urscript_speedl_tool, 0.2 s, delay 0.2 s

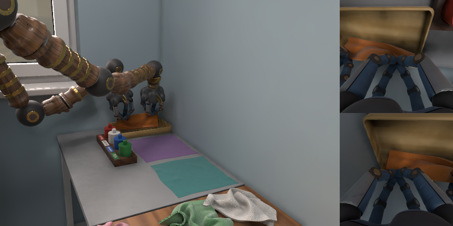R -83 469 1525, -5 90 43, -95 -18 26, 6, tips 0 -13 179, 11 -2 178, -1 13 178, -12 2 178. L -227 476 1453, 8 95 31, -29 32 -90, 8, tips 0 15 177, 13 1 177, -1 -13 177, -13 0 177. Base. Camera 1341, 1 30 96, 100 -3 0

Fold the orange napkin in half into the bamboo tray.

speedl(in_tool([0.030, -0.028, 0.011, 0.10, 0.08, 0.02]), a=5) # right
rq_move(255) # right
set_thumb([0.000, 0.000, 0.000]) # right
set_index([0.000, 0.000, 0.000]) # right
set_middle([0.000, 0.000, 0.000]) # right
set_ring([0.000, 0.000, 0.000]) # right
speedl(in_tool([0.026, 0.028, 0.016, -0.15, 0.15, 0.01]), a=5) # left
rq_move(255) # left
set_thumb([0.000, 0.000, 0.000]) # left
set_index([0.000, 0.000, 0.000]) # left
set_middle([0.000, 0.000, 0.000]) # left
set_ring([0.000, 0.000, 0.000]) # left
set_base([0.000, 0.000, 0.00])
